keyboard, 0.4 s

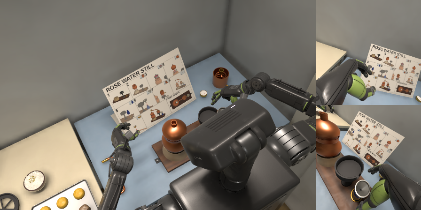R 206 1127 784, -15 97 -20, -80 0 60, 96, tips 15 -12 123, 24 104 125, 6 106 125, -10 40 65, -22 40 58. L -199 1043 637, 46 58 67, 82 1 -57, 34, tips 15 -22 124, 24 -71 126, 6 -71 125, -10 -40 66, -21 -39 60. Base. Camera 1274, -7 81 59, 100 9 0

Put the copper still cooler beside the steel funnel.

R> d4 r12 w48 e13 j8 little 0 0 1
